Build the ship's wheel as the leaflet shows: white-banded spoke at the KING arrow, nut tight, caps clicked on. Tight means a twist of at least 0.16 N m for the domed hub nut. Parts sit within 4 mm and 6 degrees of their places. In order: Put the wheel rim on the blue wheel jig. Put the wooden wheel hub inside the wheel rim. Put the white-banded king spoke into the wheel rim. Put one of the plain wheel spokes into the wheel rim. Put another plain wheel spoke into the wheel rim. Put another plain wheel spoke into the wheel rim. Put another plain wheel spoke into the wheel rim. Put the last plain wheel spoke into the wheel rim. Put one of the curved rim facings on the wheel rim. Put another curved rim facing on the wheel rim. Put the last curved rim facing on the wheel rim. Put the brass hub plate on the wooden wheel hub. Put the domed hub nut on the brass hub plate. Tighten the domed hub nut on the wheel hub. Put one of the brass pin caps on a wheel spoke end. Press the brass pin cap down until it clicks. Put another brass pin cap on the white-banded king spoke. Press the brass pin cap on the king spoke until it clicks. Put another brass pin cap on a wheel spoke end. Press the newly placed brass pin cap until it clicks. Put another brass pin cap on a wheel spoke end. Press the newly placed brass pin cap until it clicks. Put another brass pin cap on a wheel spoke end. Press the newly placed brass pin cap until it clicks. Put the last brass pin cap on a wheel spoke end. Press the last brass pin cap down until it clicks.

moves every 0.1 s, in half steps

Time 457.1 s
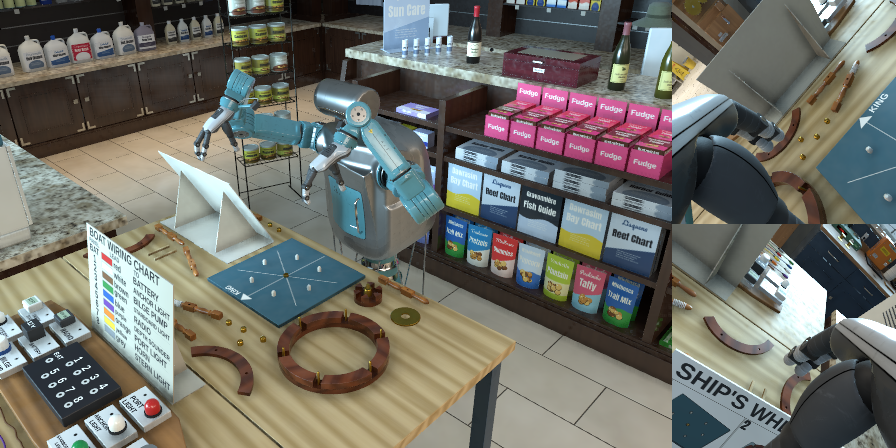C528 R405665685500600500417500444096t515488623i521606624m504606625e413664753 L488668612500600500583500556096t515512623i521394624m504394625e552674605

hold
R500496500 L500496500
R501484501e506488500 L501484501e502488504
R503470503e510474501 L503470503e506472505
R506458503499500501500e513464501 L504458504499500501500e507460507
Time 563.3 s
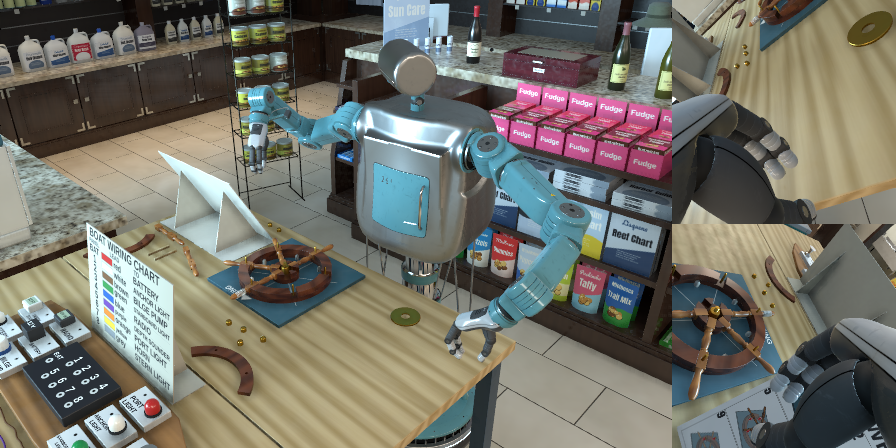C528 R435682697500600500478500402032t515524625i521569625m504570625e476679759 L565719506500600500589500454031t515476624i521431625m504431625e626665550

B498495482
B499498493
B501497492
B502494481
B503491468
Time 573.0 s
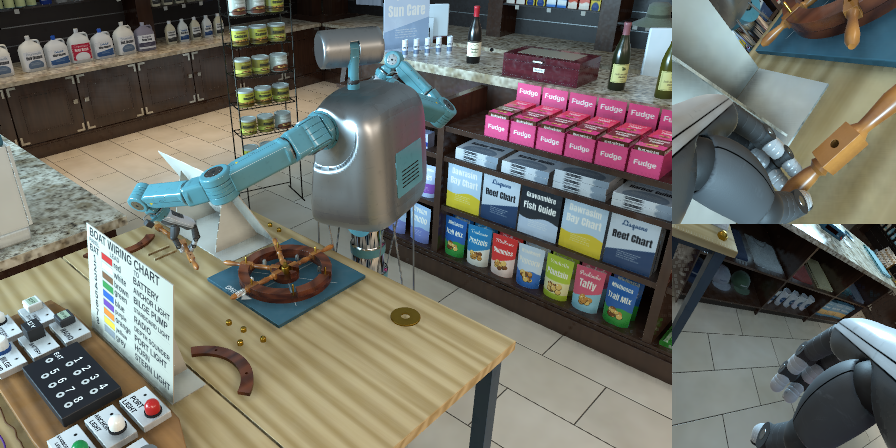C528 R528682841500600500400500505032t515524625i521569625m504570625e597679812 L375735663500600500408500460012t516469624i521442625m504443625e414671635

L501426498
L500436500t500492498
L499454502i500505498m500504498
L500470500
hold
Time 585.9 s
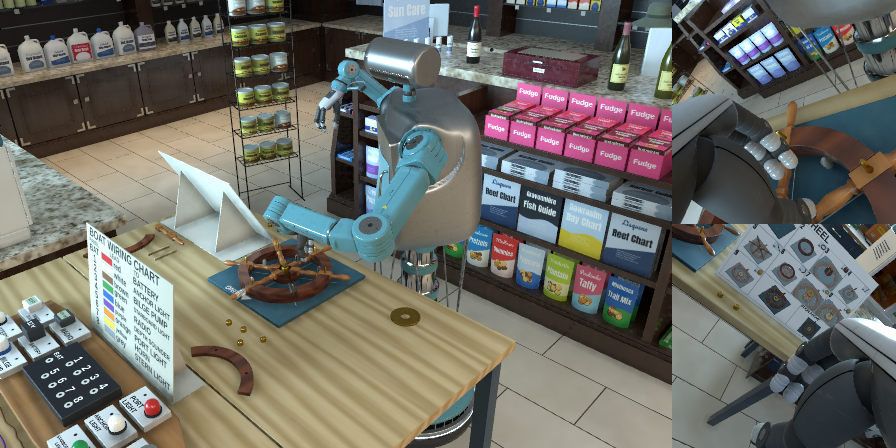C528 R489682790500600500418500443032t515524625i521569625m504570625e562679809 L471721625507600503478504403030t515476624i521431625m504430625e518675562

L447430506499440504500
L442442505497436503500e501470487
L441452507499434502500
L441456507497434503500
L441456507497434503500
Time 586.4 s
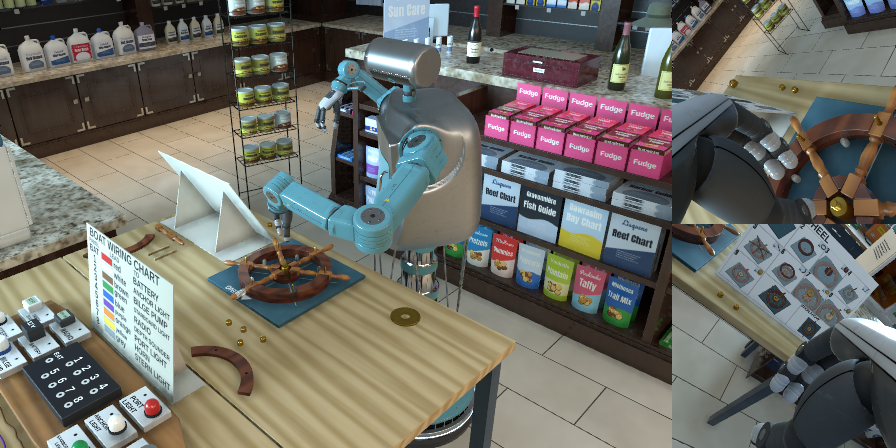C528 R489682790500600500418500443032t515524625i521569625m504570625e562679809 L456706627503600503534502406030t515476624i521431625m504430625e517669560

L441456507497434503500
L441458507497436503500
L444460507497438503500
L454466507499448502500
L466476505497464500500
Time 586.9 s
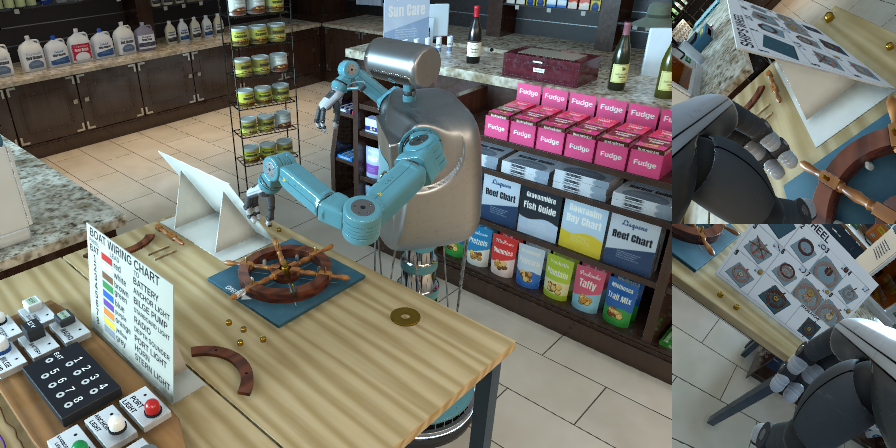C528 R489682790500600500418500443032t515524625i521569625m504570625e562679809 L442696628500600501576501435030t515476624i521431625m504430625e510665564

L480486501497478500500
hold
hold
hold
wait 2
L499502502
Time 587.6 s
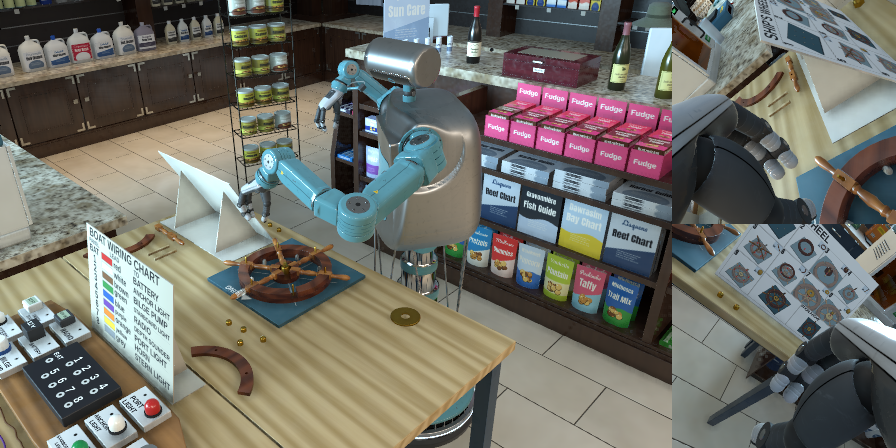C528 R489682790500600500418500443032t515524625i521569625m504570625e562679809 L439693629500600500584500446030t515476624i521431625m504430625e508664565

hold
hold
hold
B500500503
B501500511
B503501523
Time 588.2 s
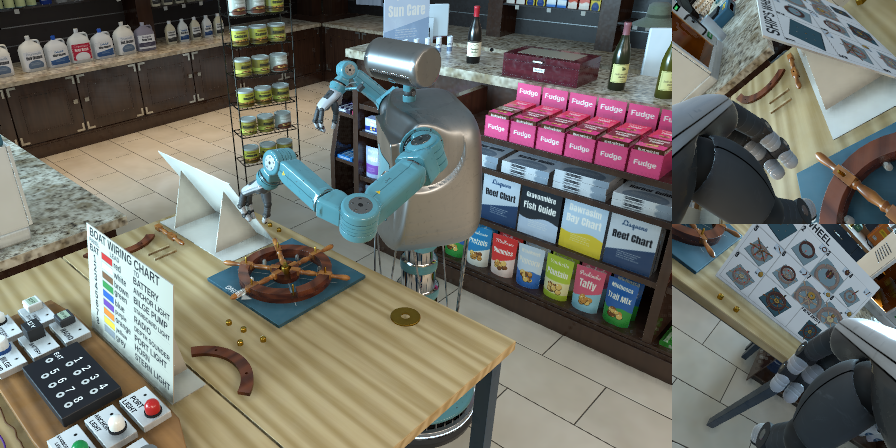C528 R487682788500600500419500441032t515524625i521569625m504570625e560679809 L440693626500600500585500448030t515476624i521431625m504430625e509664565

B504502536
B504502547
B505502556
B506503563
B507503569
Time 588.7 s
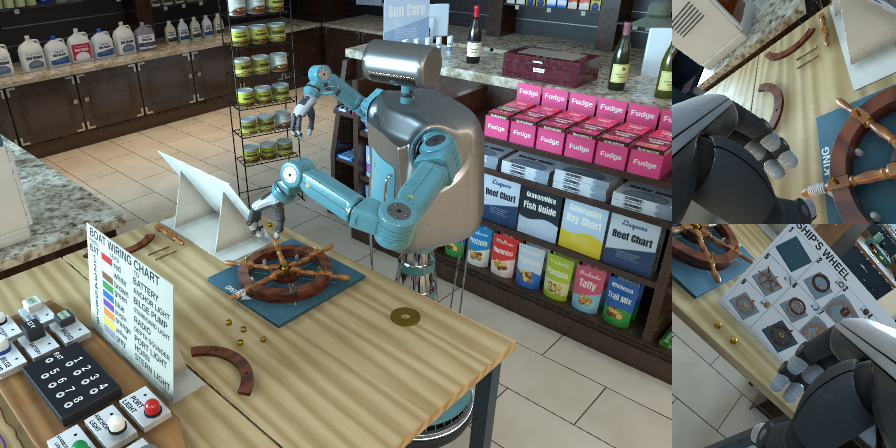C528 R464682769500600500433500426032t515524625i521569625m504570625e534679805 L451693600500600500594500467030t515476624i521431625m504430625e530664555

B507503573
B507504575
B507504574
B507503572
B506503568
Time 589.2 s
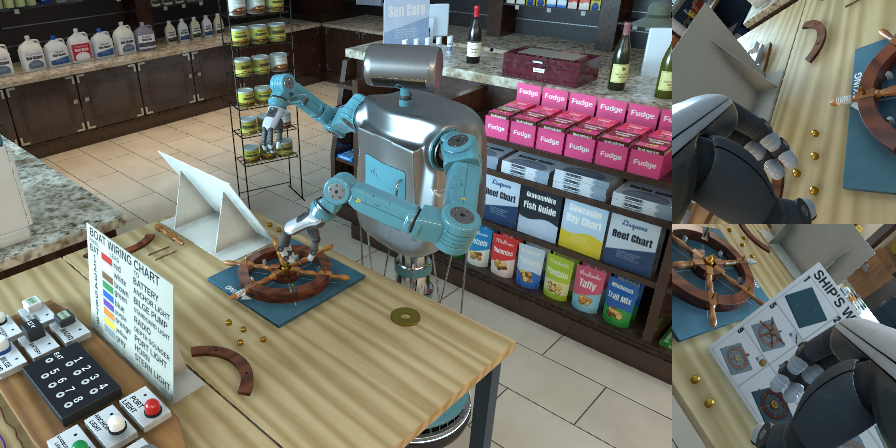C528 R440682735500600500456500410032t515524625i521569625m504570625e497679789 L475693569500600500600500495030t515476624i521431625m504430625e564664548

B505503562
B505502553
B504502543
L498500502 B503501533
B502501521
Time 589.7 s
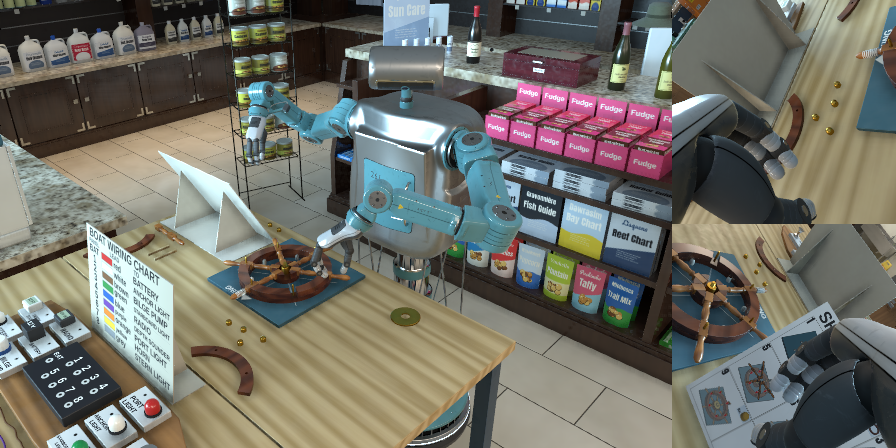C528 R431682711500600500472500404032t515524625i521569625m504570625e476679773 L494693555500600500599500512030t515476624i521431625m504430625e587664550

B501500509
hold
hold
hold
hold
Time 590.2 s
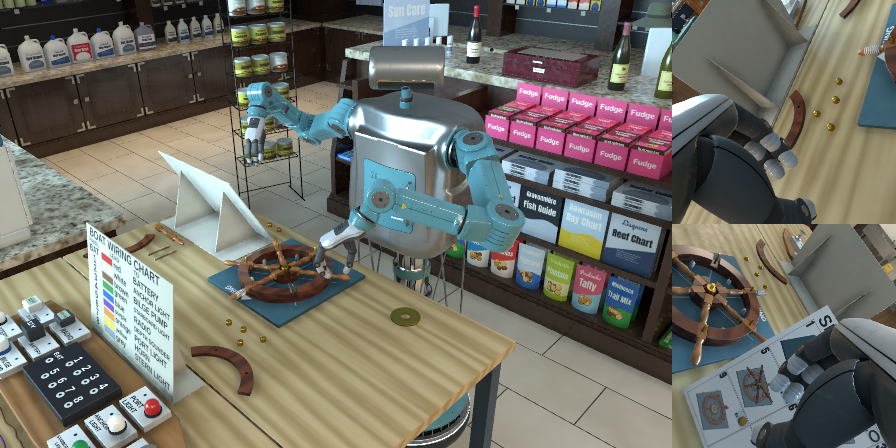C528 R431682711500600500473500404032t515524625i521569625m504570625e475679772 L495693555500600500599500513030t515476624i521431625m504430625e589664550

hold
hold
R500500498
R499502494498498498500
R496502488e491506491
R496502485495498497500e486510488
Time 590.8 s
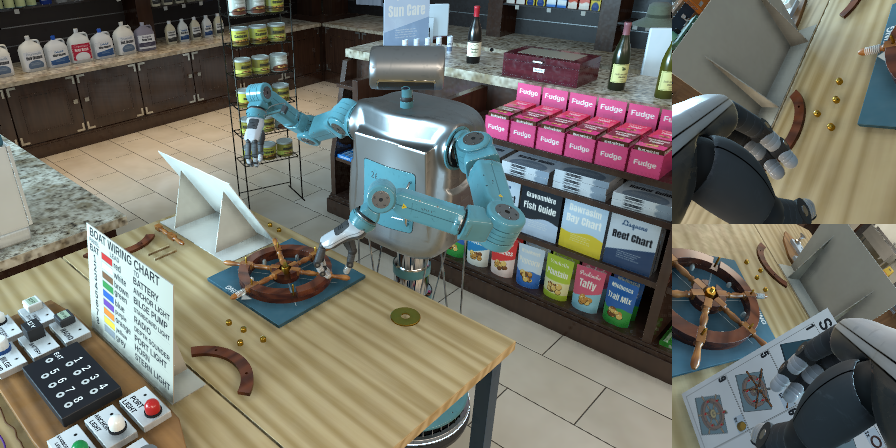C528 R430683709501600499474499403032t515524625i521569625m504570625e474679771 L495693555500600500599500513030t515476624i521431625m504430625e589664550

R495502483495496497500e486510488
R495504479495496495500e484510486
R494502475493494495500e481510483
R493502471493494495500e479512481
R493502469493494495500e476512477
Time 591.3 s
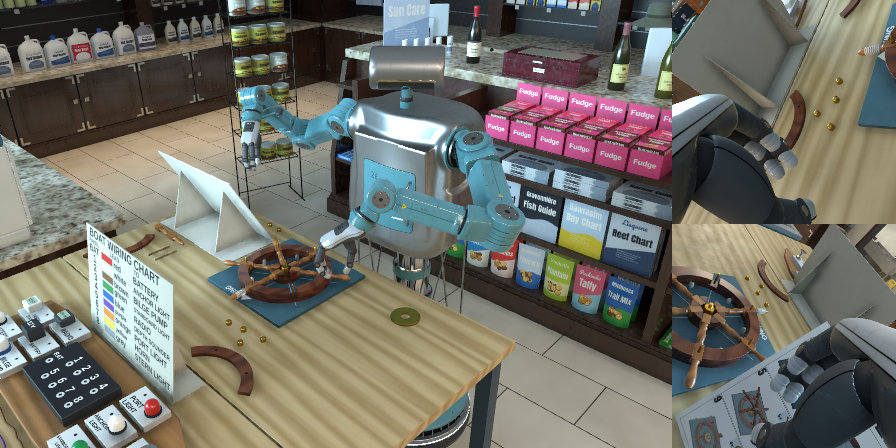C528 R429683702505600494478495402032t515524625i521569625m504570625e469682767 L495693555500600500599500513030t515476624i521431625m504430625e589664550

R492500465493492495500e472512474
R492498461493490495500e469510470
R492498459495490495500e467506469
R491496455495490495500e465504469
R491494453495490495500e464502467
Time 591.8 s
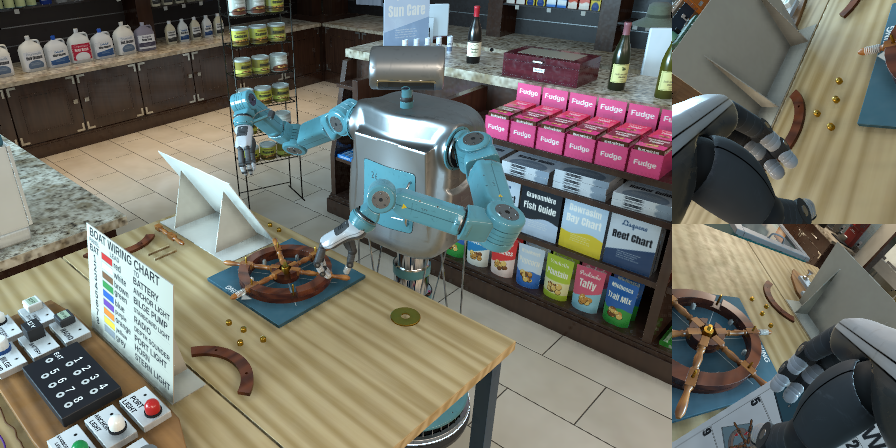C528 R427683691511599490487491401032t515524625i521569625m504570625e460684760 L495694555500600500599500513030t515476624i521431625m504430625e589664550

R491490453495490495500e464500463
R493488453497490496500e462494461
R492488451499490496500e462492463
R492486451500490498500e462486463
R491484453502490500500e464484463
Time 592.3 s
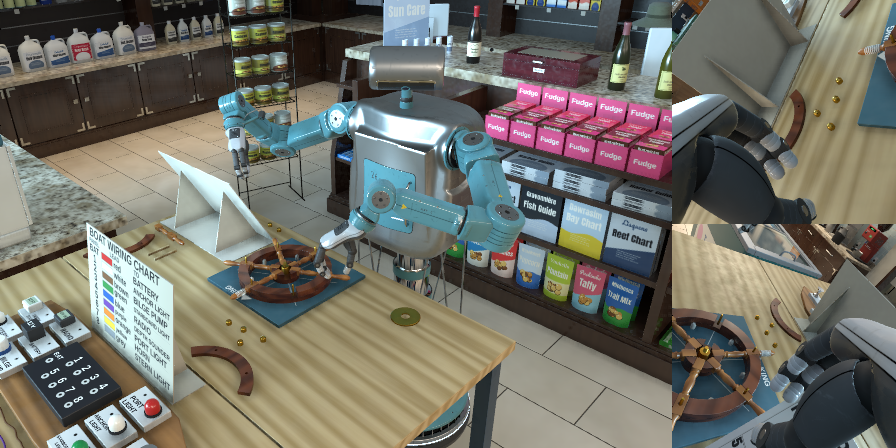C528 R425679678516598490496491400032t515524625i521569625m504570625e450681750 L495693555500600500599500513030t515476624i521431625m504430625e589664550

R491482457504490499500e464478463
R492478459504490499500e464472465
R490478461506492501500
R488478463507496503500
R487476470509498505500e474460474
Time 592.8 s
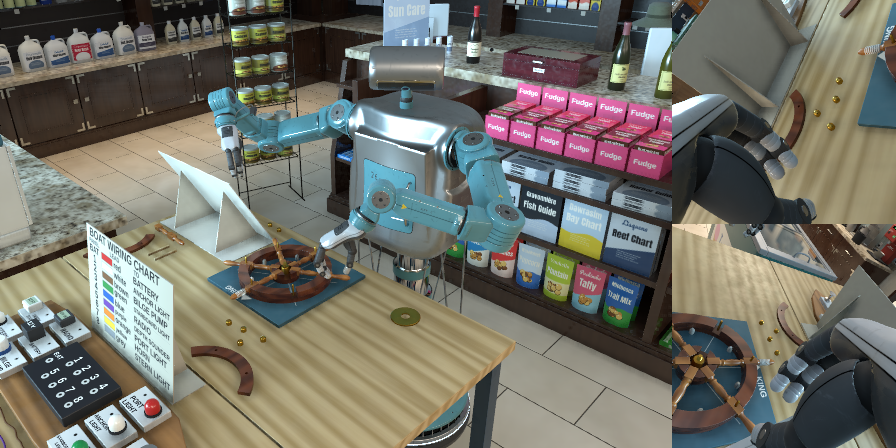C528 R422674668516599498503497400032t515524625i521569625m504570625e440673740 L495693555500600500599500513030t515476624i521431625m504430625e589664550

R484474474511498504500e474452476
R480474479511500504500e479452483
R479474485511504506500e481450485
R478472491511506506500e487450492
R477472497511508506500e489450494
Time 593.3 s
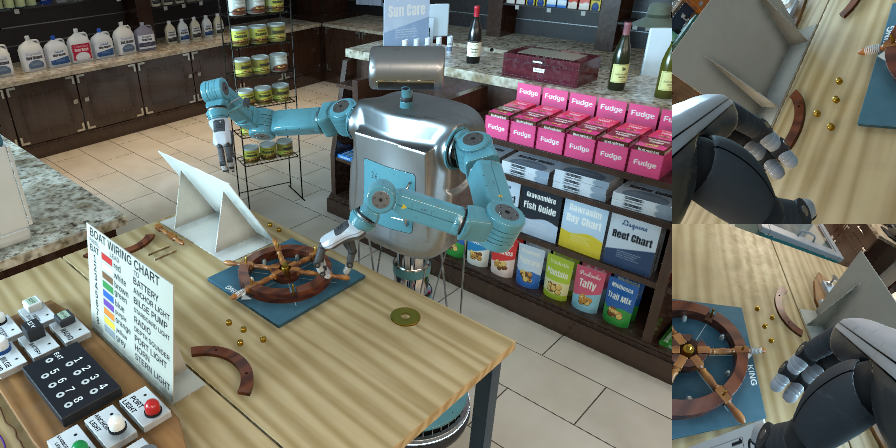C528 R417667664511599509501509400032t515524625i521569625m504570625e435660735 L495693555500600500599500513030t515476624i521431625m504430625e589664550

R474472502511510506500e494452499
R471470509511512506500e496450501
R470470513511514506500e498450502
R469472519509516507500e501456506
R470472525509516507500e504454512
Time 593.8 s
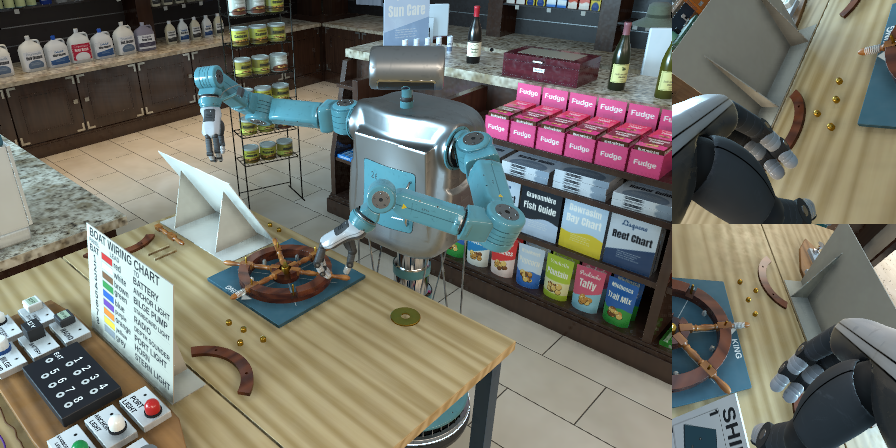C528 R409659668507598517488518402032t515524625i521569625m504570625e434648735 L495693555500600500599500513030t515476624i521431625m504430625e589664550

R470472529509518505500e506458513
R468472531507518505500e508462511 Le500498500
R469474535507518505500e510466513
R471474537507520503500e510470515 Le500500498
R474476539505520503500e510470515
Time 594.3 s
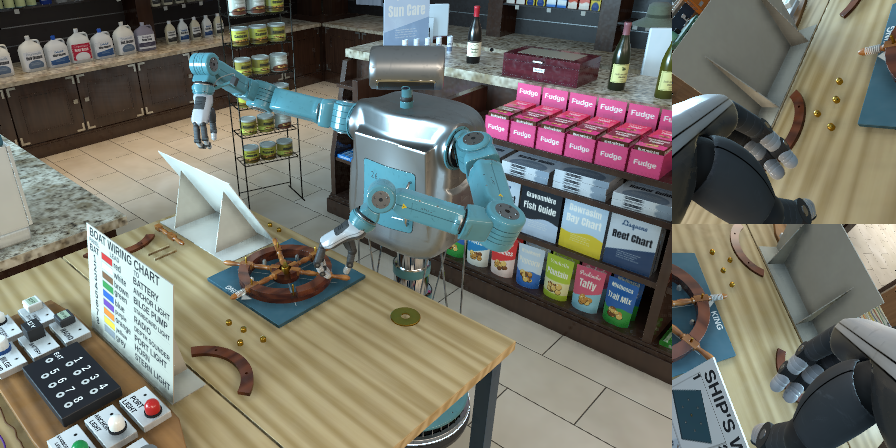C528 R401652677508597523470524407032t515524625i521569625m504570625e436638738 L495694555500600500599500513030t515476624i521431625m504430625e589664550

R476478540505520503500e513476518
R476480542502518502500e513476518
R478482542502518502500e513482518
R480484540502518502500e510486515
R484486537500516500500e508488513
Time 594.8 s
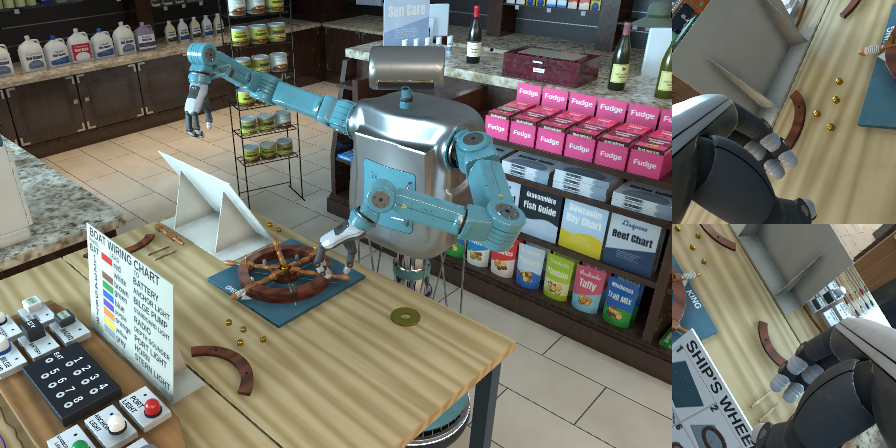C528 R395647688511597523455525414032t515524625i521569625m504570625e439632743 L495693555500600500599500513030t515476624i521431625m504430625e589664550

R485488535500514500500e510490515
R487490534500514500500e510490515
R489492530500512500500e508492511
R490492526500512500500e510494513
R492494524500510500500e505494507
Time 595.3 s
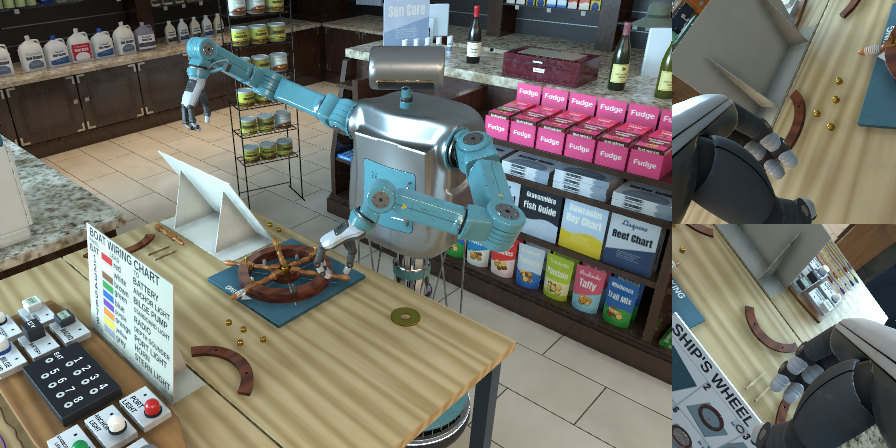C528 R392645696513597521445525420032t515524625i521569625m504570625e441630746 L495693555500600500599500513030t515476624i521431625m504430625e589664550

R493496521500508500500e505496507
R495498517500506500500e505498507
R496498511500504500500
R497498509500504500500
hold
